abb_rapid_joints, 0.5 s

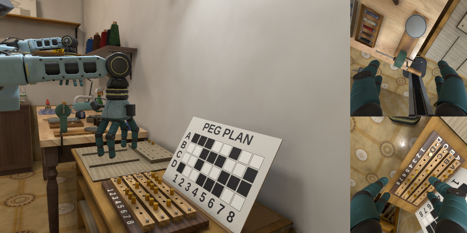R joints 96 139 -89 108 -94 95 141, 130 -623 191, 0 -3 -100, 99 15 0, 80, tips 18 -48 131, 19 48 131, -19 48 131, -19 -48 131. L joints 117 30 -97 88 -67 97 -33, 479 111 340, 0 0 -100, 0 -100 0, 112, tips 19 66 131, 19 -66 131, -19 -66 131, -19 66 131. Torso joints 663. Base. Camera -326 -1101 383, 83 54 -15, 55 -84 4
T_ROB_R: MoveAbsJ [95.7,139.1,-89.1,108.4,-93.9,94.7,140.6], vmax, fine, tool0;
T_ROB_R: g_MoveTo 80.3;
T_ROB_R: Set_thumb [18.3,-48.5,131.1];
T_ROB_R: Set_index [18.6,48.0,131.4];
T_ROB_R: Set_middle [-18.6,48.2,131.4];
T_ROB_R: Set_ring [-18.6,-48.3,131.1];
T_ROB_L: MoveAbsJ [116.9,30.5,-97.4,88.0,-67.1,97.3,-32.5], vmax, fine, tool0;
T_ROB_L: g_MoveTo 111.7;
T_ROB_L: Set_thumb [18.6,66.1,131.0];
T_ROB_L: Set_index [18.6,-66.1,131.1];
T_ROB_L: Set_middle [-18.6,-66.1,131.0];
T_ROB_L: Set_ring [-18.6,66.1,131.0];
Set_torso [663.2];
Set_base [0.0,0.0,0.0];

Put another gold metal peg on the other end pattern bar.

T_ROB_R: MoveAbsJ [95.5,138.8,-88.5,107.9,-92.4,96.0,140.3], vmax, fine, tool0;
T_ROB_R: g_MoveTo 80.4;
T_ROB_R: Set_thumb [18.3,-48.7,131.1];
T_ROB_R: Set_index [18.6,48.4,131.3];
T_ROB_R: Set_middle [-18.6,49.2,131.2];
T_ROB_R: Set_ring [-18.6,-48.3,130.9];
Set_base [-0.2,-0.1,0.0];
